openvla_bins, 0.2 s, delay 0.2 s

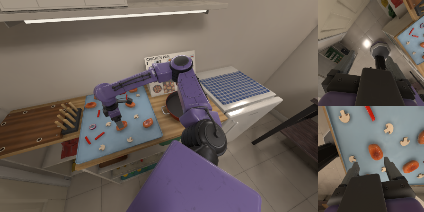R -228 82 604, 0 66 75, -47 -66 59, 75. L -546 196 103, 0 66 75, 58 -61 54, 94. Base. Head -54 49. Camera 613, 0 -66 -75

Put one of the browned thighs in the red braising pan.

126 131 134 129 124 122 203 128 128 128 128 128 128 255 128 128 128 128 128
